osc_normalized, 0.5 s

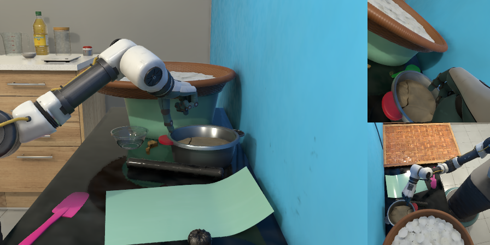R 618 -260 146, 29 19 -94, 79 51 34, 41, tips 15 8 125, 15 86 126, 6 44 75, -10 40 66, -22 39 60. Camera 231 -1044 388, 44 85 -28, 89 -45 1

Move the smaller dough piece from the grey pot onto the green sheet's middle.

[0.209, 0.107, -0.123, -0.045, -0.034, 0.093, 0.14, 0.000, 0.000, 0.000, 0.000, 0.000, 0.000, 0.000, 0.000, 0.000, 0.000, 0.000, 0.000, 0.000, 0.000, 0.000]
